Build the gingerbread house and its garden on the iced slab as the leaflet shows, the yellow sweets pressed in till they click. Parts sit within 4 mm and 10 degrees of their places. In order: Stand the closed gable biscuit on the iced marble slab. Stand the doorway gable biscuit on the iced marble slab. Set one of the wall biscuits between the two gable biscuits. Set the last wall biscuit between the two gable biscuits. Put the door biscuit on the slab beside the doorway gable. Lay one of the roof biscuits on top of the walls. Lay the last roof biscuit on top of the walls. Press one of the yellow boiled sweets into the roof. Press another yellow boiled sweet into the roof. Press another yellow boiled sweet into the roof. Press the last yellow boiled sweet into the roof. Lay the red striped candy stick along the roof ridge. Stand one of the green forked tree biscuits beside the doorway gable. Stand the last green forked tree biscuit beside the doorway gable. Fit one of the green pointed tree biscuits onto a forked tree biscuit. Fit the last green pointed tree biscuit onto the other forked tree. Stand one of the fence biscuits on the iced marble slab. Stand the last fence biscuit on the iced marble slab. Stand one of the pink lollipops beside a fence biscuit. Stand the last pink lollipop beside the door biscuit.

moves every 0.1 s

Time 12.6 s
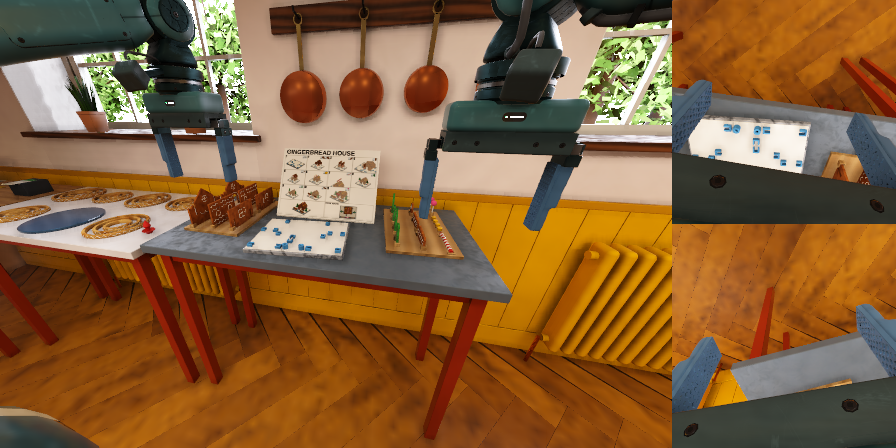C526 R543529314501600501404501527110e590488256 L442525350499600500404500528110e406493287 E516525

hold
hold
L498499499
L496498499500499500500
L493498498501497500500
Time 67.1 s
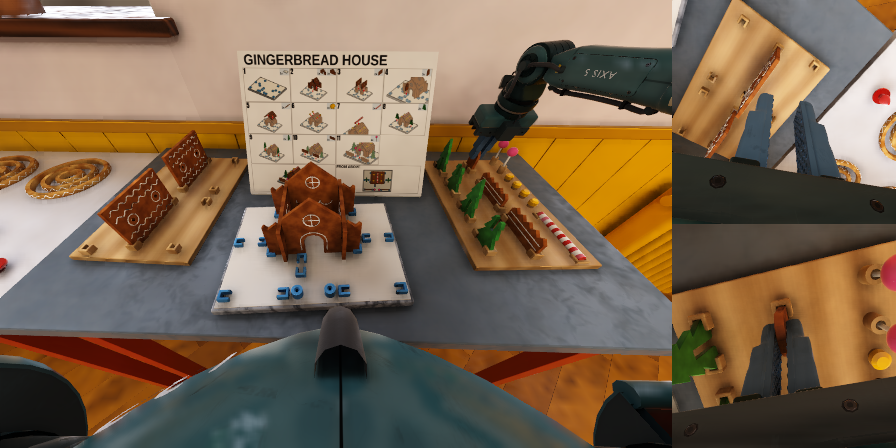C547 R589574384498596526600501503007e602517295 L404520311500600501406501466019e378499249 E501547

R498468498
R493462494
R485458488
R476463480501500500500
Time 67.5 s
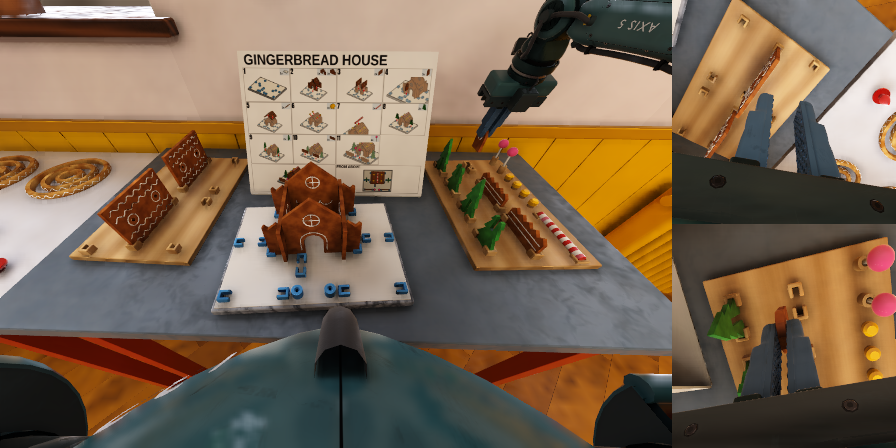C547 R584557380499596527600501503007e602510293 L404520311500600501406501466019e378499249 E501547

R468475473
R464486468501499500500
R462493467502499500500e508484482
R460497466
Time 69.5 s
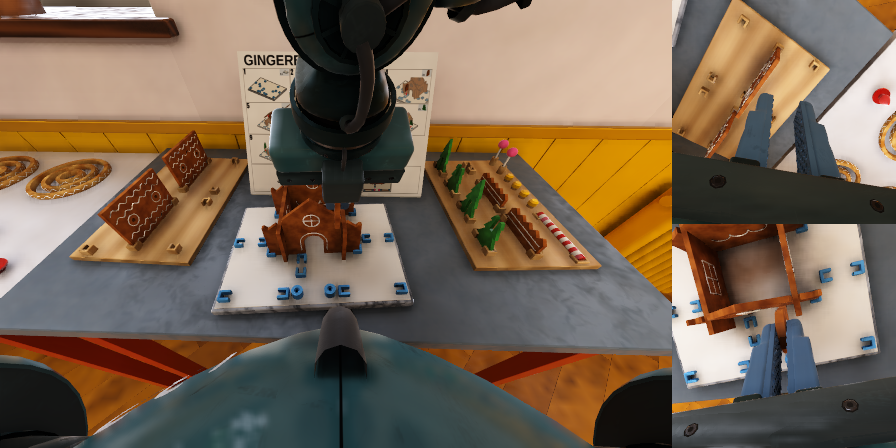C547 R498550304498592539600500505007e573475278 L404520311500600501406501466019e378499249 E501547

R461519476
R467531488501500500500e453499502
R476541501
R486541509
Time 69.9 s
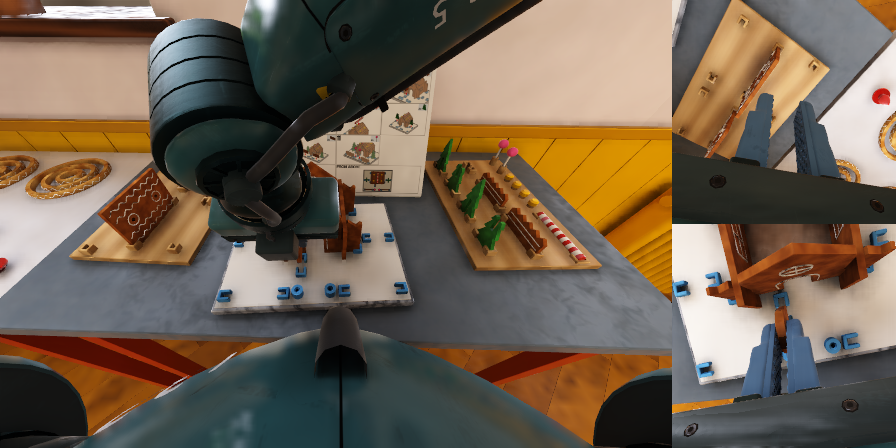C547 R486564300498591540600500505007e553474279 L404520311500600501406501466019e378499249 E501547

R494535512
R499523510
R500510505
R500502501
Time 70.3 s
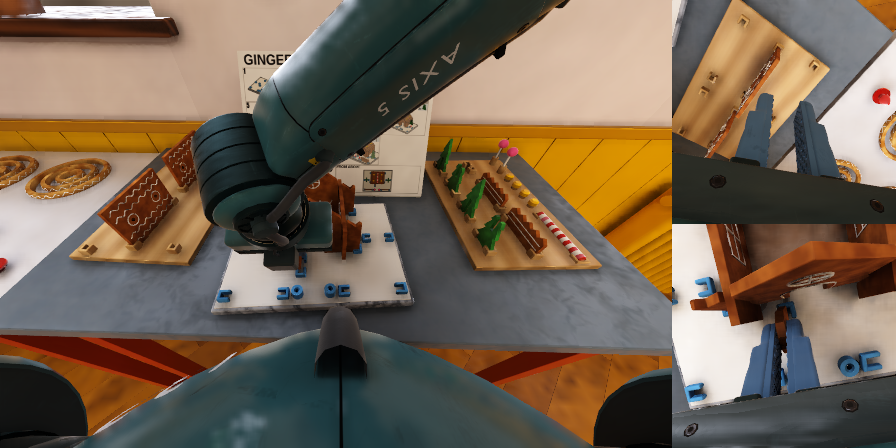C547 R485573303498592540600500505007e547478283 L404520311500600501406501466019e378499249 E501547

hold
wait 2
R501500500501500500500
R501501500
R502502500501499500500
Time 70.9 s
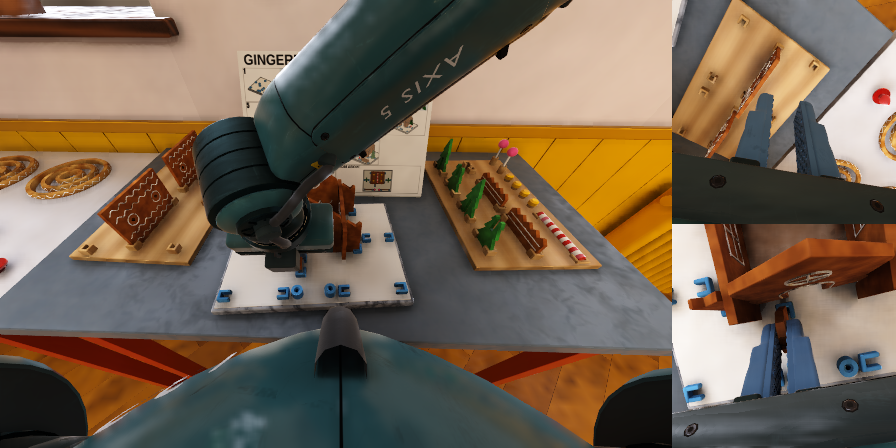C547 R485573303498591541600500505007e547478283 L404520311500600501406501466019e378499249 E501547

R501504500
R500505500
R500505500
R500504500
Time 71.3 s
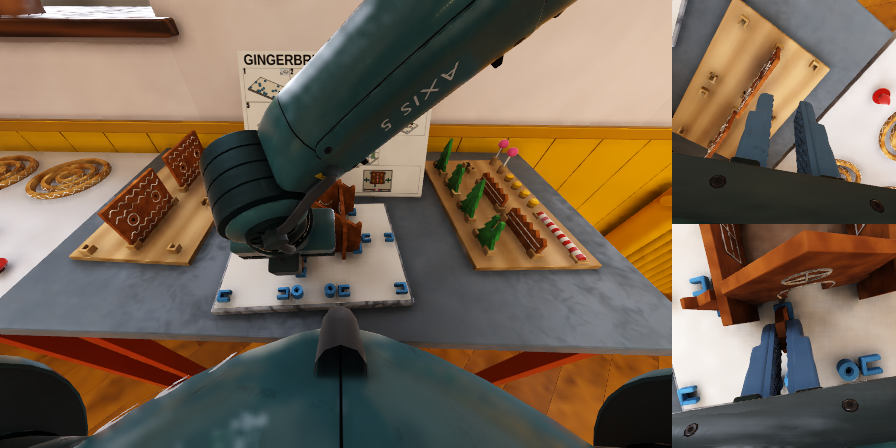C547 R485575303497591541600500506007e546478283 L404520311500600501406501466019e378499249 E501547

R500504498
R500505498
R500506500497500500500
R501506502493500499500
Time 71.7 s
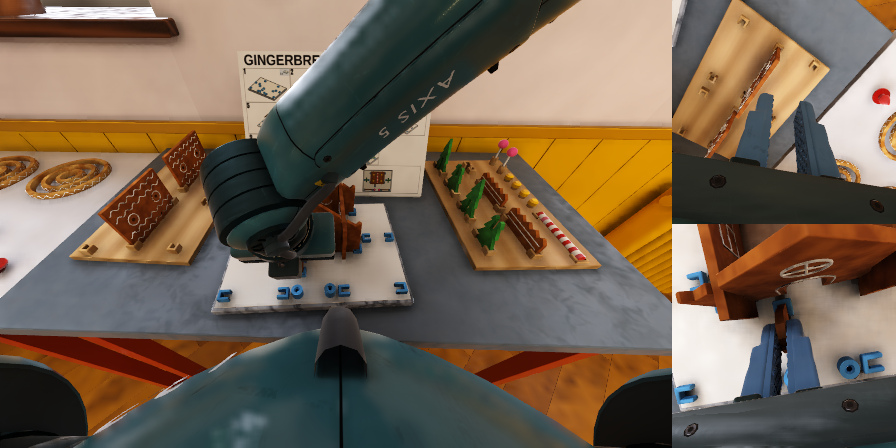C547 R485576303497591540600500506007e546479284 L404520311500600502406501466019e378499249 E501547

R500500501500500500500
hold
hold
hold
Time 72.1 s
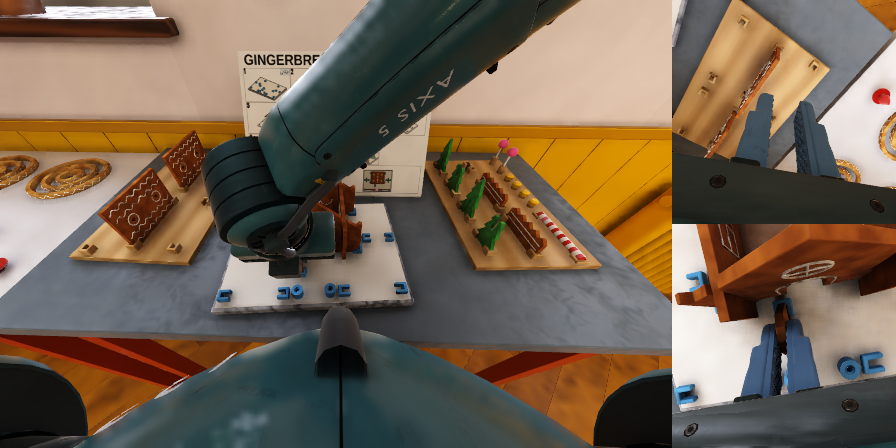C547 R485576303497591540600500506007e546479284 L404520311500600501406501466019e378499249 E501547

R500500500
hold
hold
R500496500
R500492501501500500500
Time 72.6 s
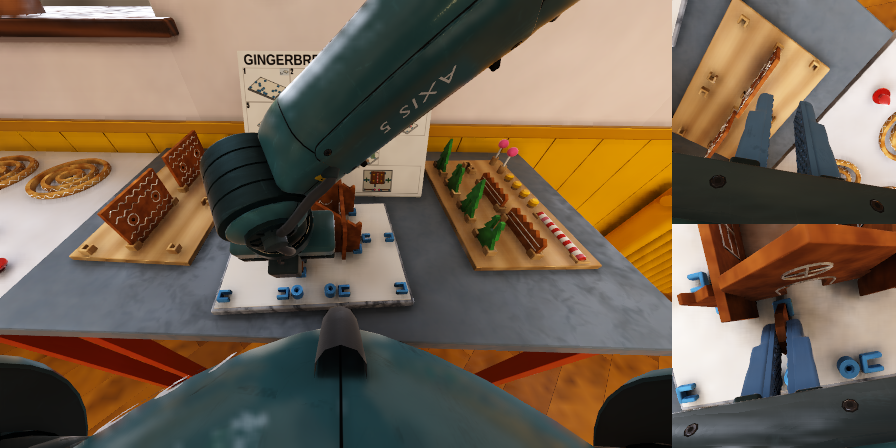C547 R485575303497591541600500506007e546478283 L404520311500600501406501466019e378499249 E501547

R500492501
hold
hold
hold
R500502500500501500500
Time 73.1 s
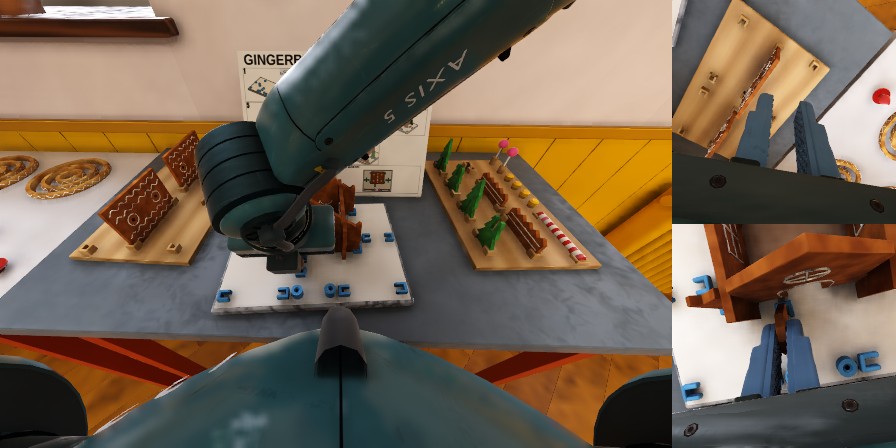C547 R485573303497591541600500506007e547478283 L404520311500600501406501466019e378499249 E501547

R500504501
R500505501
R500505501
R500505500
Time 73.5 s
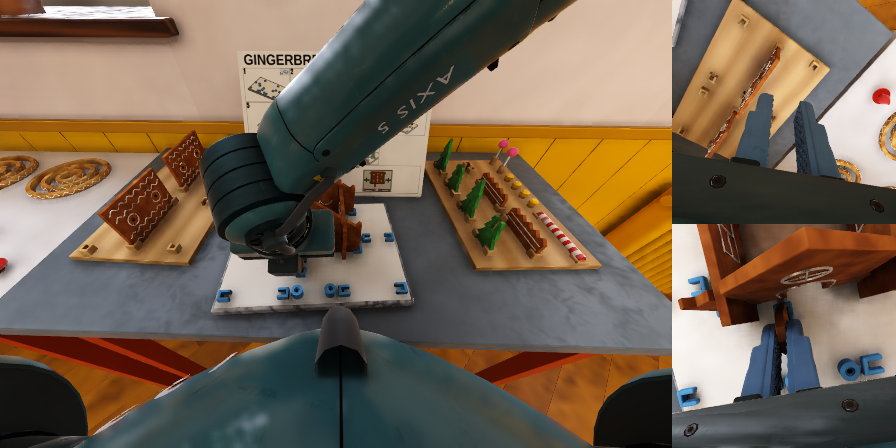C547 R485575303498591541600500505007e546478283 L404520311500600501406501466019e378499249 E501547

R500504498
R500503498499500500500
R500504499495500500500
R500505501492500500500
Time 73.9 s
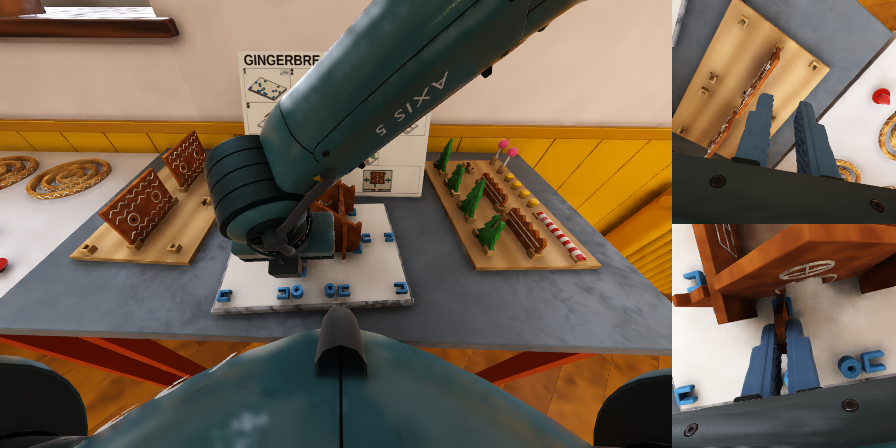C547 R485576303498593537600501505007e546479285 L404520311500600501406501466019e378499249 E501547

R500505503491500500500
R500500499502500500500
R500499499
hold
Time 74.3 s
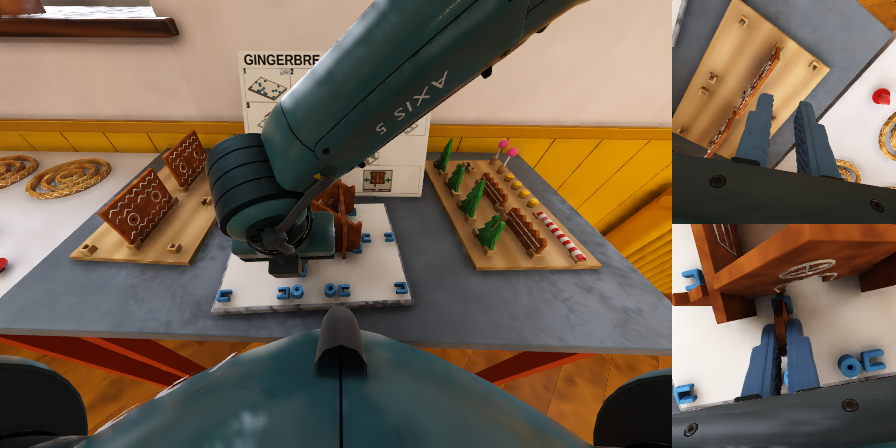C547 R485577302498593538600500505007e546480285 L404520311500600501406501466019e378499249 E501547

hold
hold
hold
R500497500
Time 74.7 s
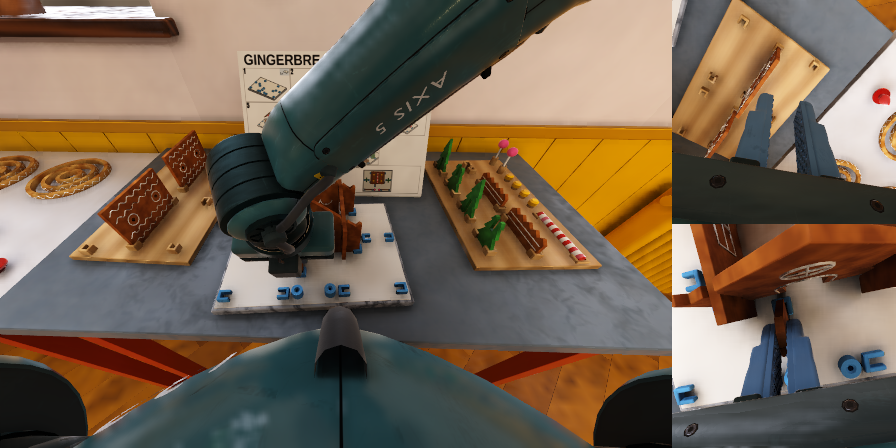C547 R485576302498593537600500505007e546480285 L404520311500600501406501466019e378499249 E501547

R500494500
R500492501502500500500
R500493501503499500500
R500496501
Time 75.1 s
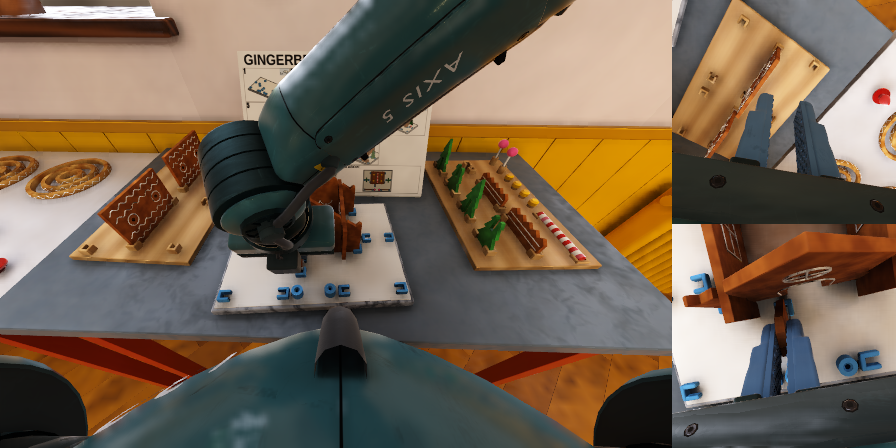C547 R485574303497592540600500506007e547478284 L404520311500600501406501466019e378499249 E501547

hold
hold
hold
R501501500501501500500
R501503500
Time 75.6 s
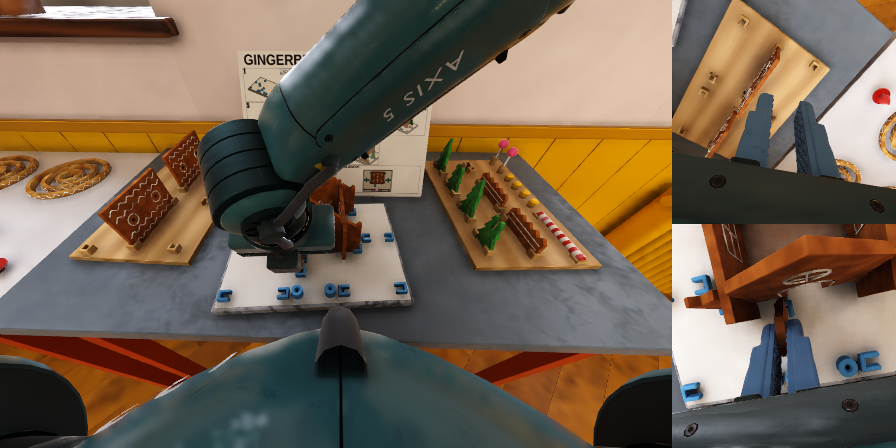C547 R485574303497591540600500505007e547478283 L404520311500600501406501466019e378499249 E501547

R500505500501500500500
R500505500
R500504499
R500504498
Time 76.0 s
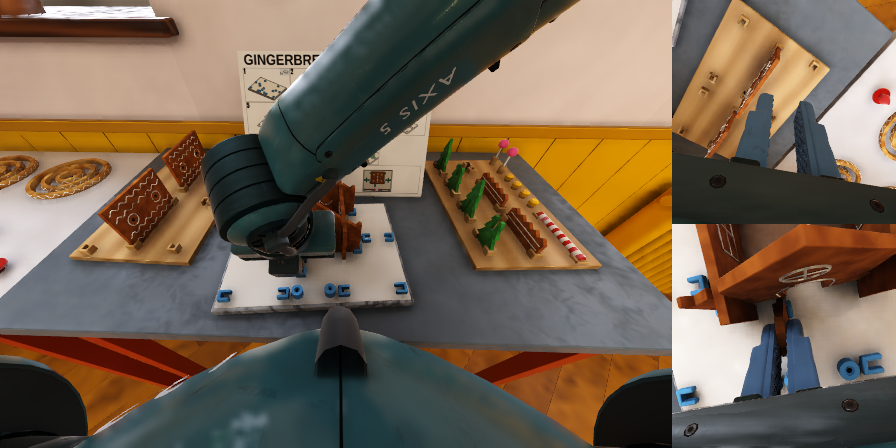C547 R485575303497591541600500505007e546478283 L404520311500600501406501466019e378499249 E501547

R500504499498500500500
R500504500495500500500
R500503502493500499500
R500503503492500499500
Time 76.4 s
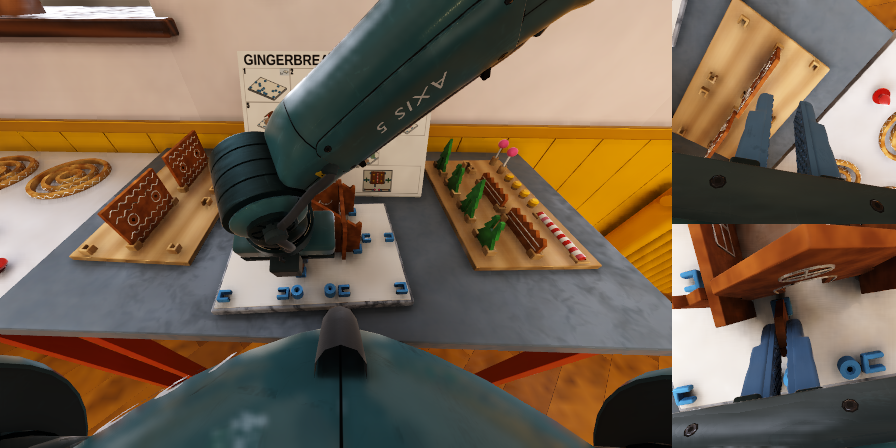C547 R485577303498594535600500505007e547481286 L404520311500600501406501466019e378499249 E501547

R500504503492500500500
R500500500502500500500
hold
hold
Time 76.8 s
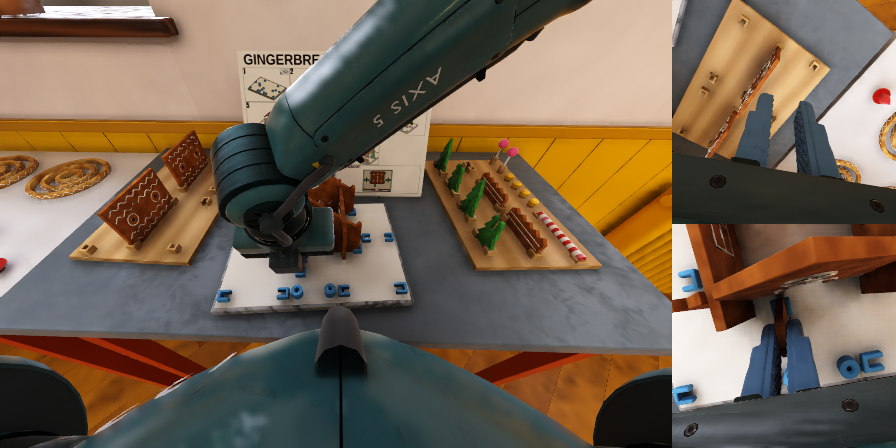C547 R485577303498594533600500506007e547481287 L404520311500600501406501466019e378499249 E501547

hold
hold
hold
R500496500502500500500
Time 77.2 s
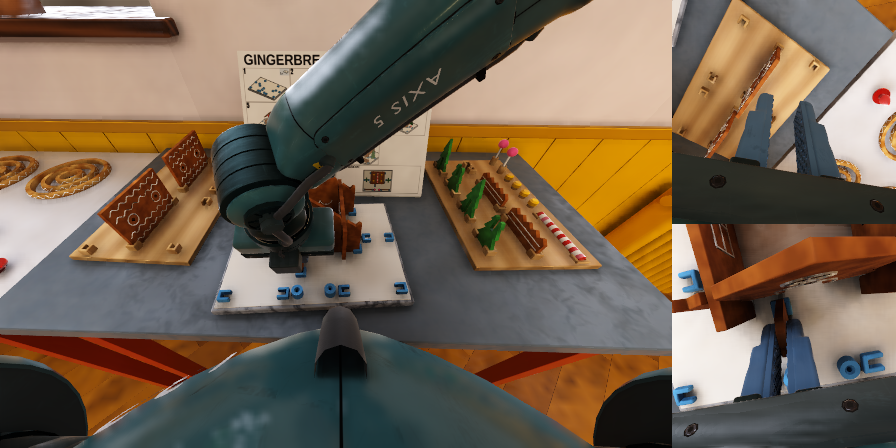C547 R485577303498594534600500505007e547481287 L404520311500600501406501466019e378499249 E501547

R500492500504500501500
R500491500505500501500
R500493501505500500500
R500496501
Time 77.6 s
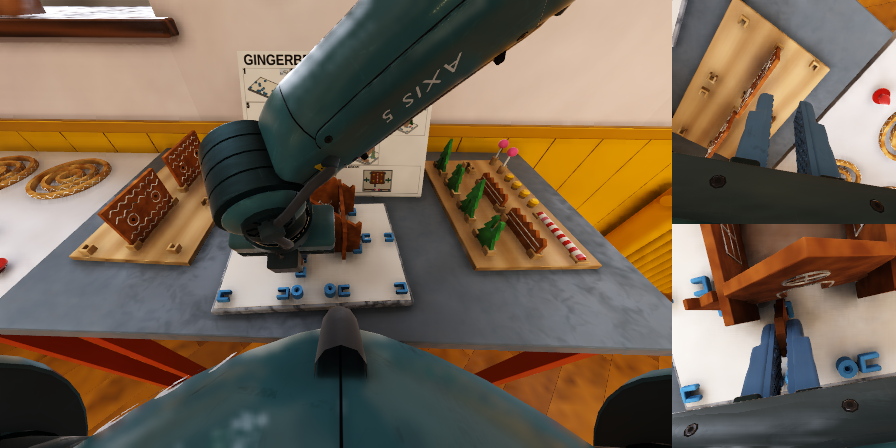C547 R485573303498591541600500506007e547479284 L404520311500600501406501466019e378499249 E501547

R500498500501500500500
hold
hold
R500501500498500500500
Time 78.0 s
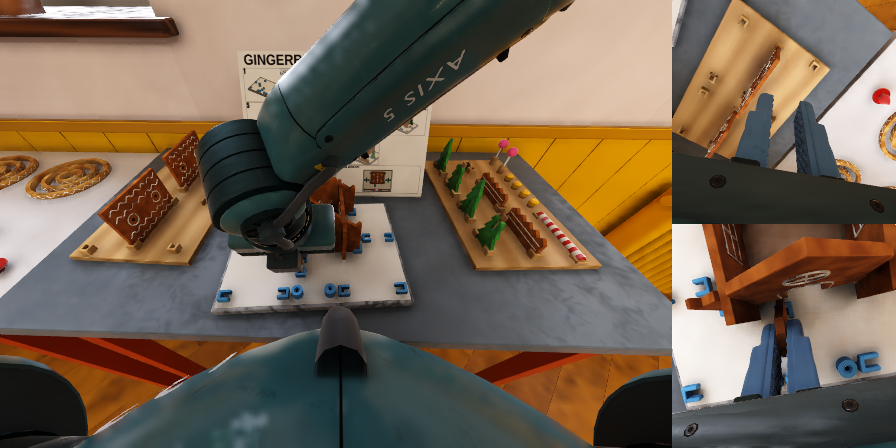C547 R485573303497591541600500506007e547478283 L404520311500600501406501466019e378499249 E501547

R500501500495500500500
R500501500492500500500
R500501500489500499500
R500501500489500499500
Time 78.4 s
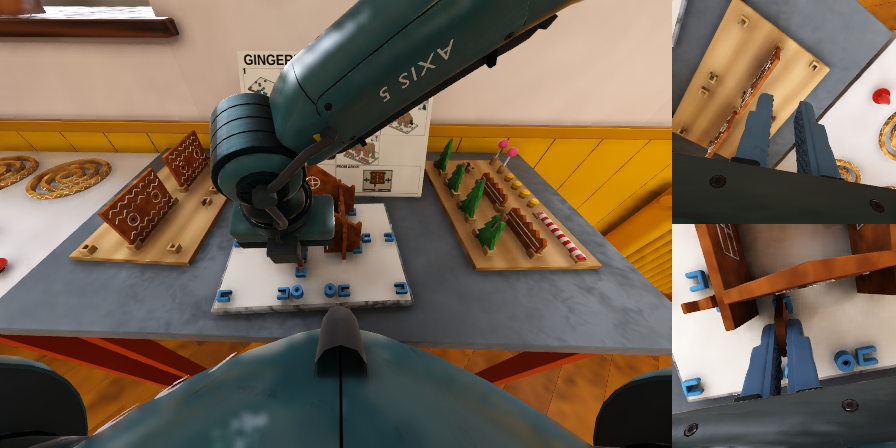C547 R485574303498596528600500505007e551482288 L404520311500600501406501466019e378499249 E501547

R500500500490500500500
R500500499492500500500
R500500500494500500500
hold
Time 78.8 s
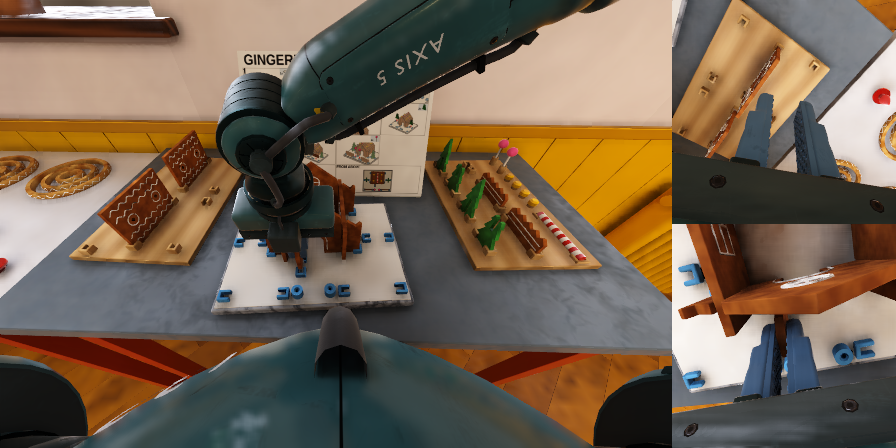C547 R485573303498598517600501505007e554486293 L404520311500600501406501466019e378499249 E501547

hold
hold
R500502500
R500504500
R500504499
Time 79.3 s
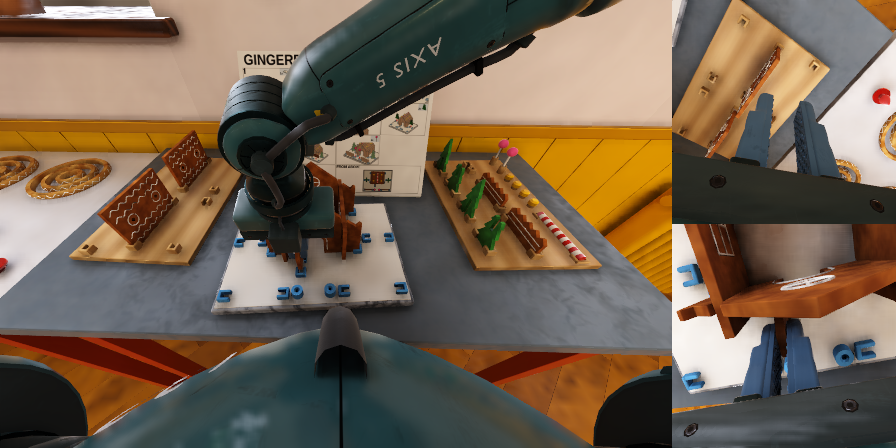C547 R485574303498598517600501505007e553486293 L404520311500600501406501466019e378499249 E501547

R500504499
R500504499
R500503498
R500502498
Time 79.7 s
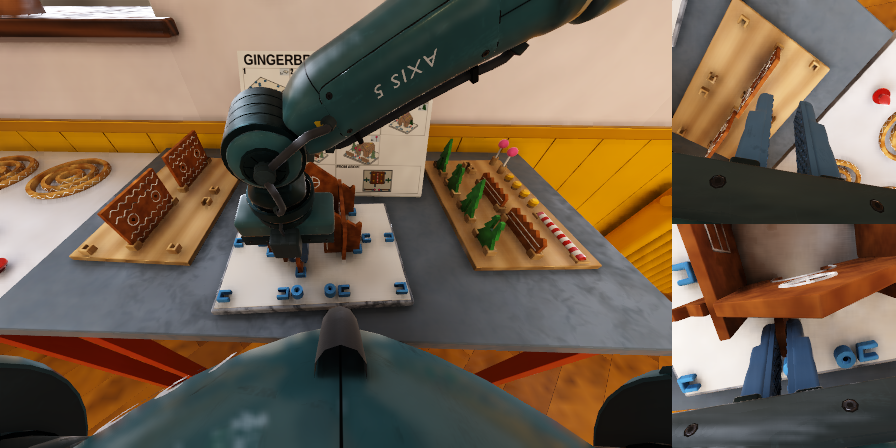C547 R485576302498598517600501505007e553487293 L404520311500600501406501466019e378499249 E501547

hold
R500502500498500499500
R500503501495500499500
R500504501493500500500
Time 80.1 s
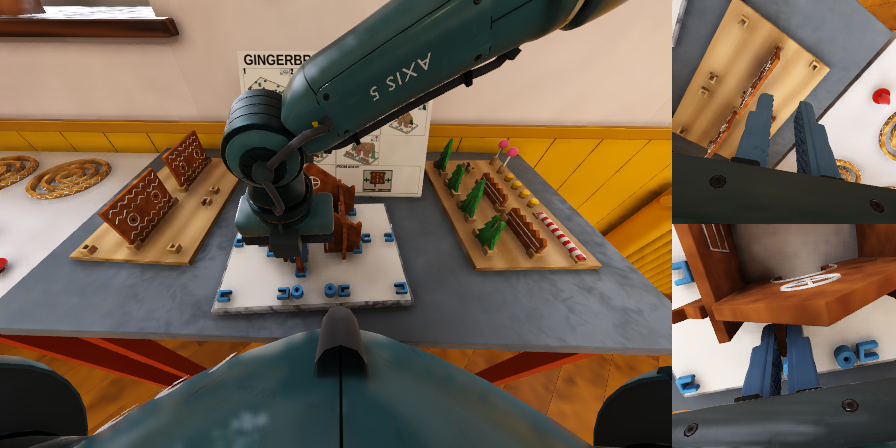C547 R485577303499599514600500505007e553488294 L404520311500600501406501466019e378499249 E501547

R500504502493500500500
R500503502493500500500
R500502501495500500500
R500502501497500500500
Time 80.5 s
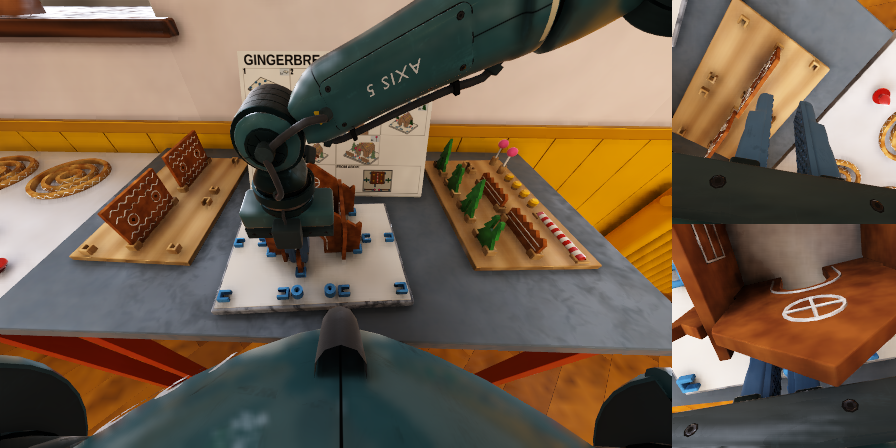C547 R485577303499600505600500505007e554492298 L404520311500600501406501466019e378499249 E501547

hold
hold
R500500500
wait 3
R500500500500500500508
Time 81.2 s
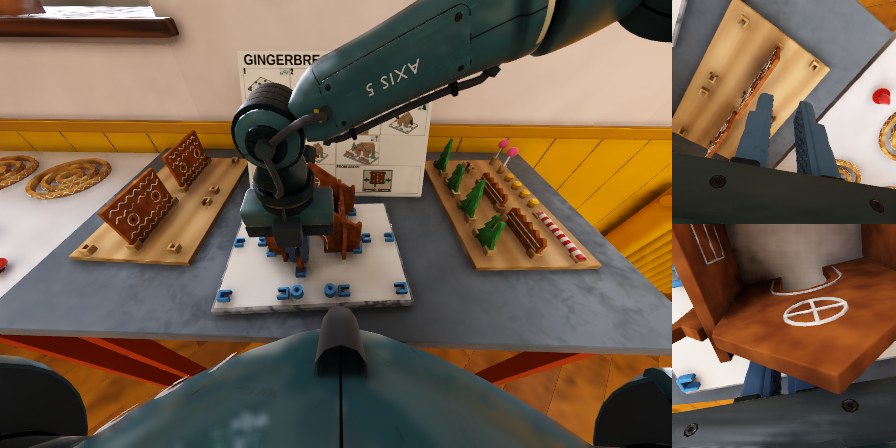C547 R485577303499600503600500505007e555493298 L404520311500600501406501466019e378499249 E501547

hold
hold
hold
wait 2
R500491500
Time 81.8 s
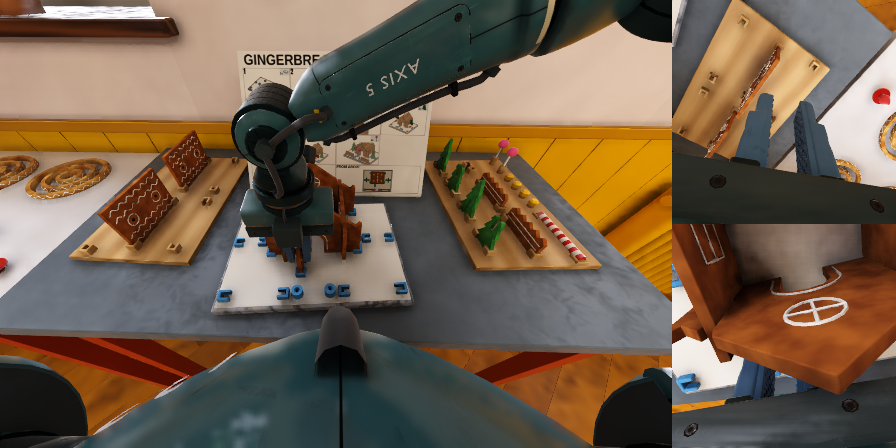C547 R485577303499600503600500505015e555493298 L404520311500600501406501466019e378499249 E501547

R500480500500500500504
R500469500
R501462501
R503456505501501499500
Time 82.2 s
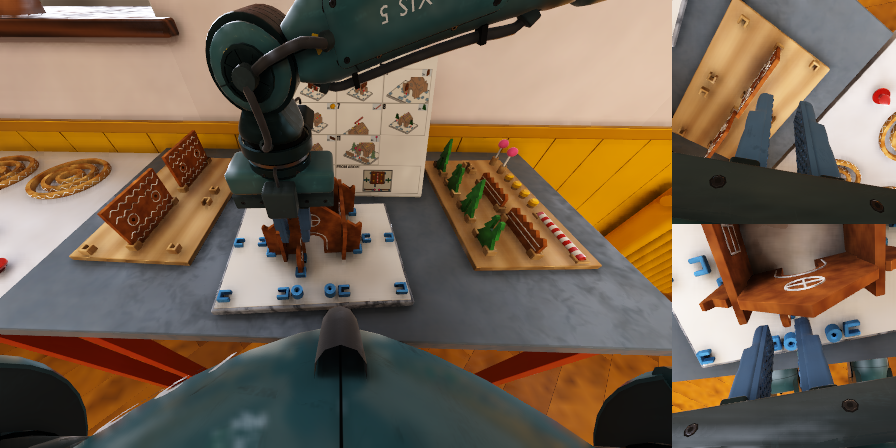C547 R485562304500600504600500505019e558489295 L404520311500600501406501466019e378499249 E501547

R505453511502503499500
R507453517503504499500
R510456524504505499500
R514462532506507498500
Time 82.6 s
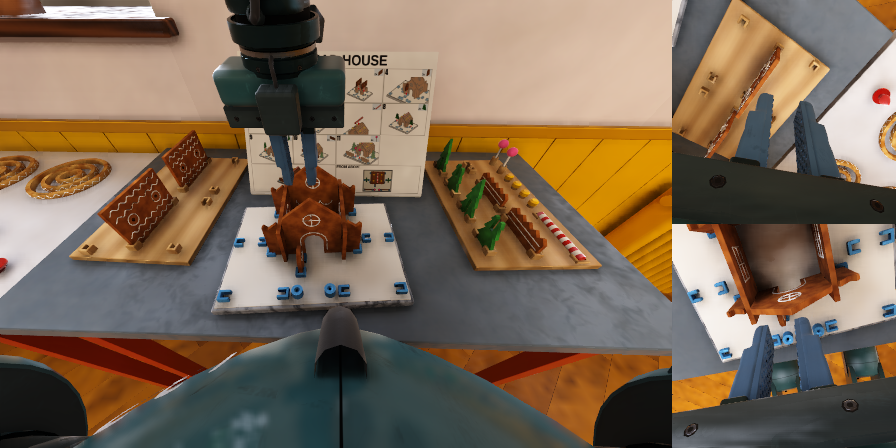C547 R489542313501600510600499498019e561483290 L404520311500600501406501466019e378499249 E501547

R517467537507509498500
R519474542508510498500
R521480546508511497500
R522485548509511497500e495499499
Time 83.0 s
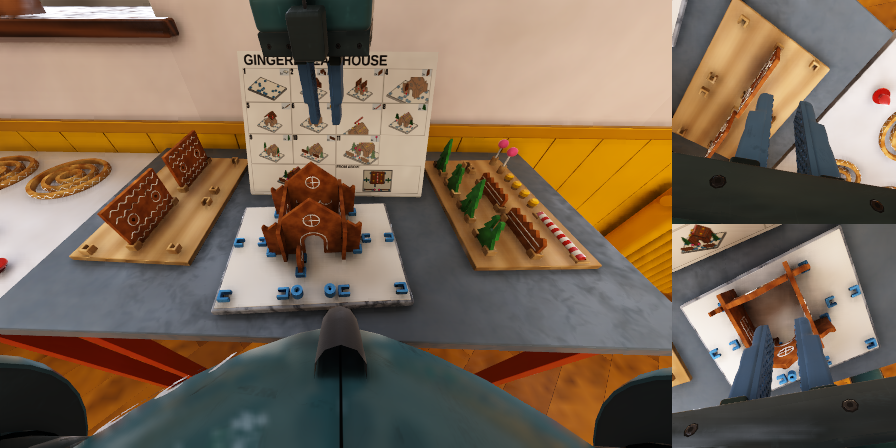C547 R497531332507598520598497482019e562482289 L404520311500600501406501466019e378499249 E501547

R521488548509511497500e494500500
R521489548509511497500
R522490548510511498500
R522490549510511498500
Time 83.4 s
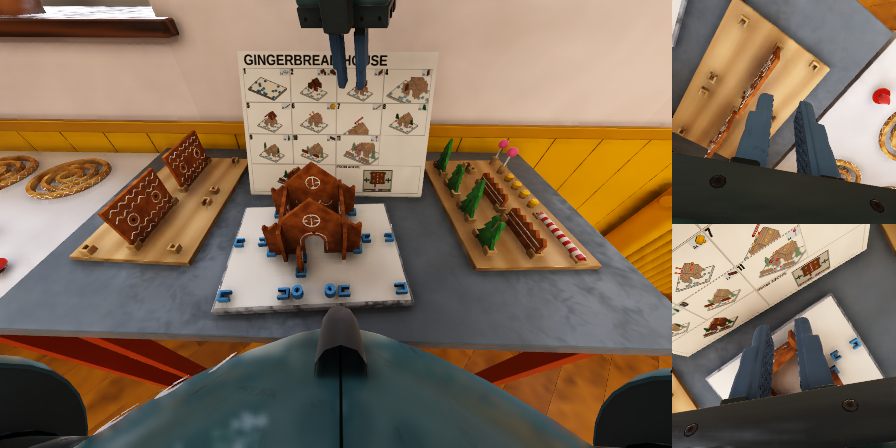C547 R507526353514594532594497465019e559483290 L404520311500600501406501466019e378499249 E501547

R522490549510511497500
R521490548509511497500
R520491546509511498500
R517497538508509498500
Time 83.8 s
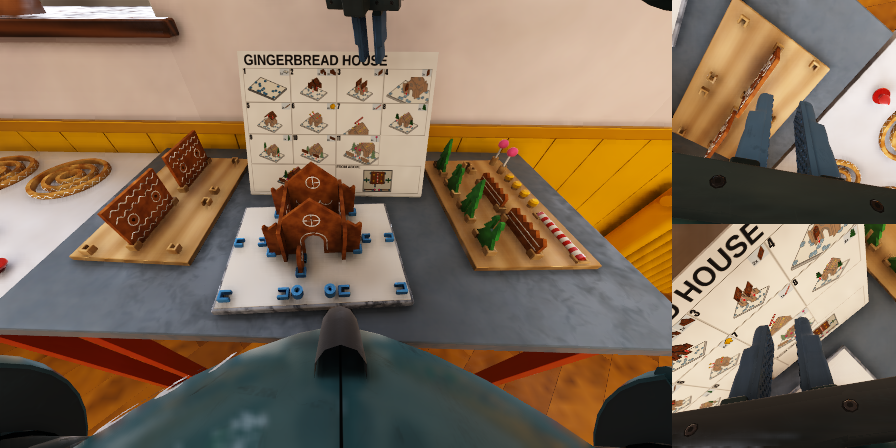C547 R516522374523589540586500450019e551489295 L404520311500600501406501466019e378499249 E501547

R513502528506506498500
R506503516504503499500
hold
hold
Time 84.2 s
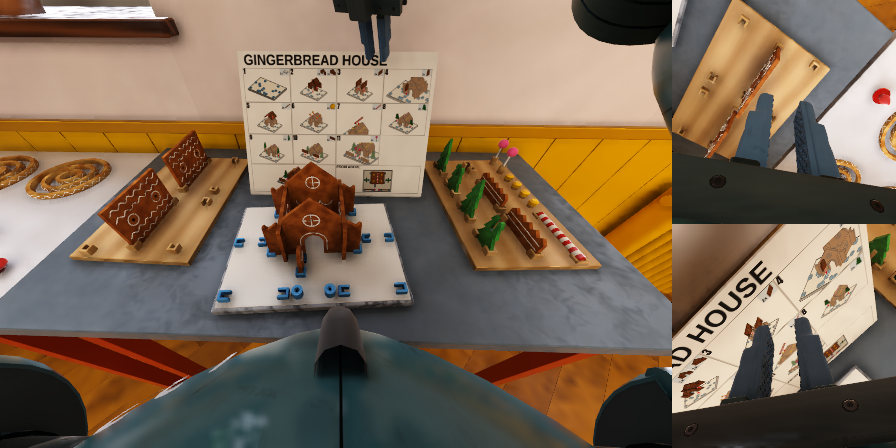C547 R518522380526586543584501446019e547493297 L404520311500600501406501466019e378499249 E501547

hold
B500500501
B501503508
B502508520
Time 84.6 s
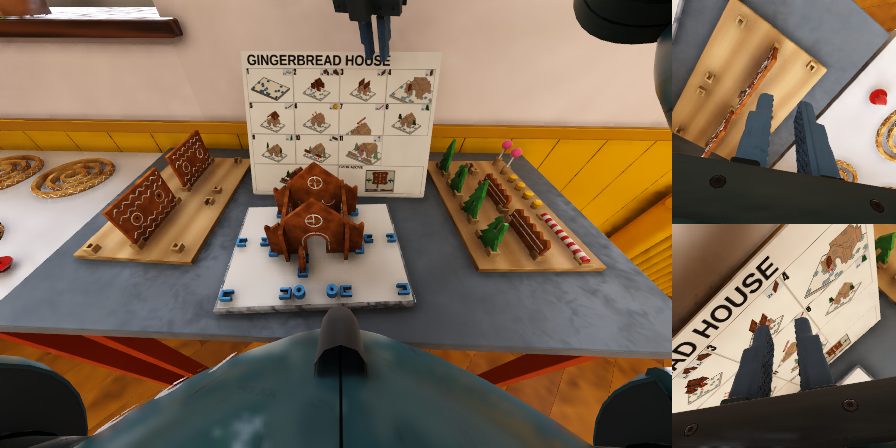C547 R518522380526586543584502446019e548493297 L404519311500600501406500466019e378499250 E501547

B502514535
B503519548
B503523558
R500500500 B504525565
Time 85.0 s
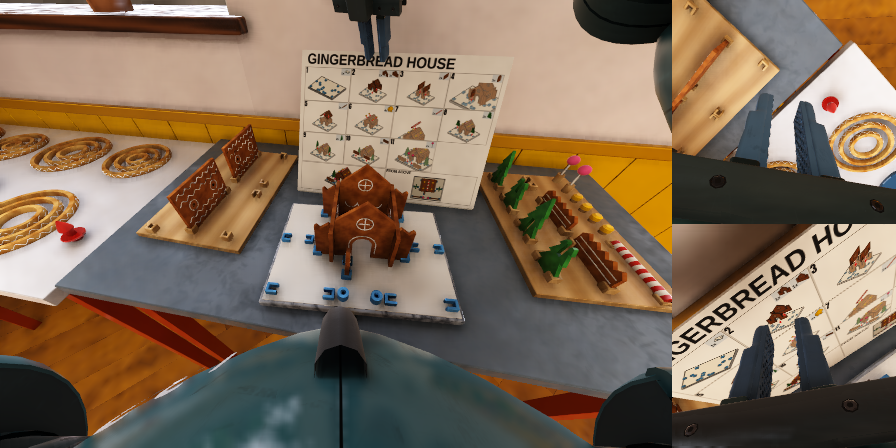C547 R518522380526586543584501446019e550493296 L404520311500600501406501466019e380499252 E501547

B504527570
B504528572
B503527569
B503524564
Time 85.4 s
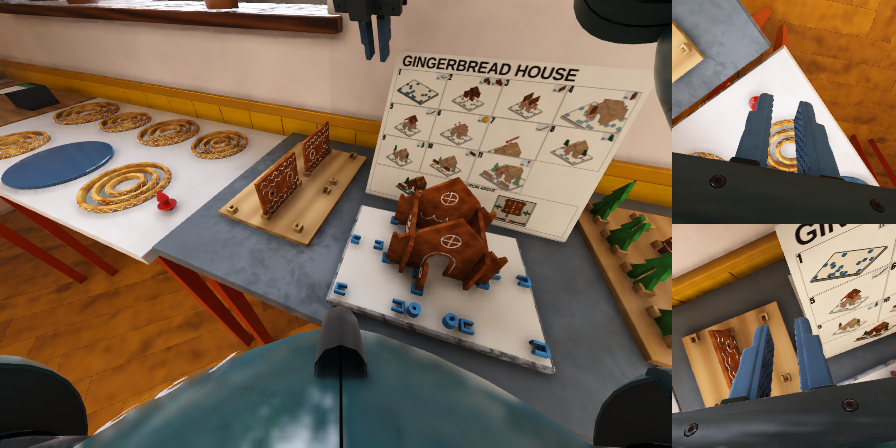C547 R518522380526586543584501446019e551493296 L404520311501600501406501466019e380499252 E501547

B503521555
B503517545
B502512532
R501500500500500500500 B501507518
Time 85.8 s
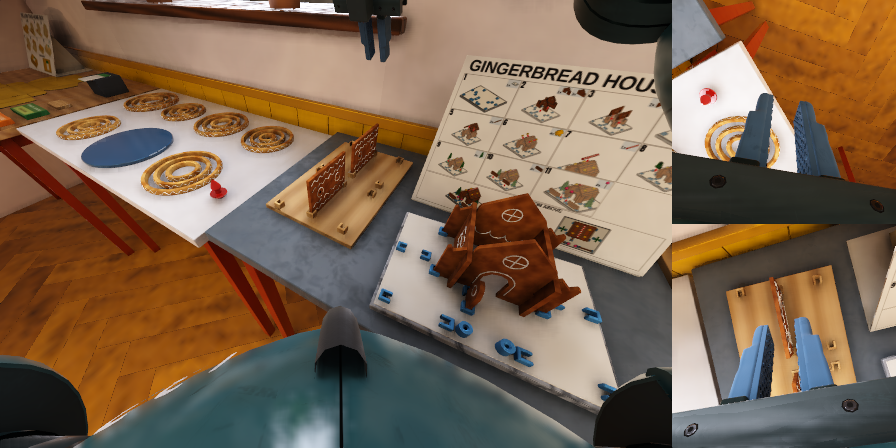C547 R518522380526586543584501446019e548493297 L404520311501600502406501466019e378499250 E501547

hold
hold
hold
hold
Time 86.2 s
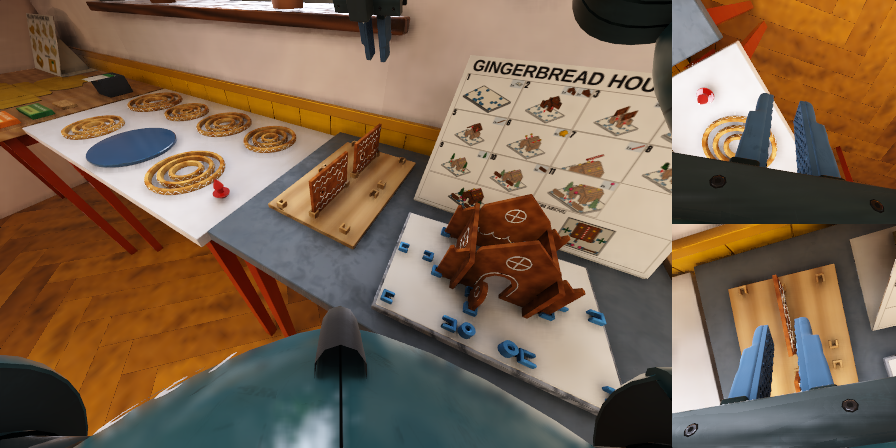C547 R518522380526586543584501446019e547493297 L404520311500600501406501466019e378499249 E501547

hold
E493499
E471496
E439493
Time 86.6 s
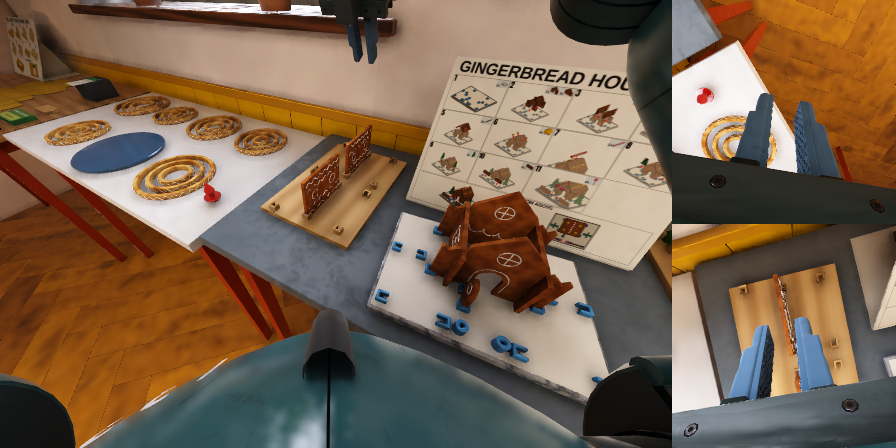C546 R508523380523586545588501452019e543493300 L398520304500600501408501460019e377500241 E497546

E411489
E397488
E403489
E429492
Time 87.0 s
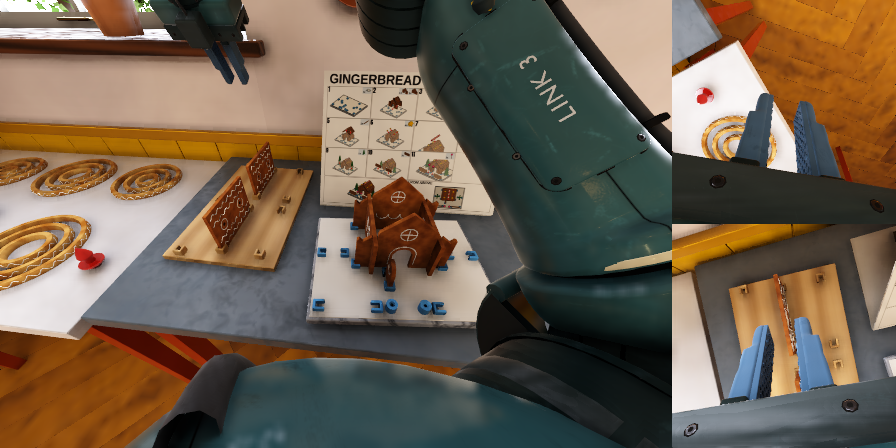C543 R446524370503586550600501492019e510494311 L377521256500600501433501426019e383500189 E473543

hold
hold
hold
hold
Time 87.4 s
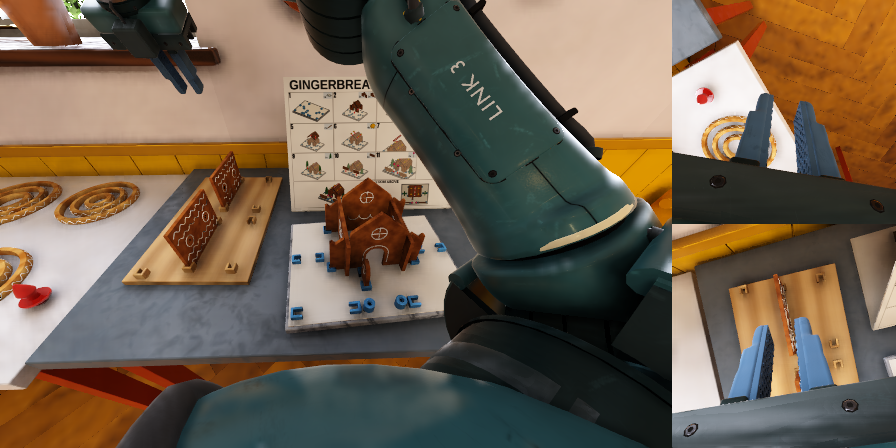C543 R434524364499586550600501501019e503494311 L375521244499600501440501420019e387501178 E468543

hold
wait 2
R499516501
R497533502
R495543503
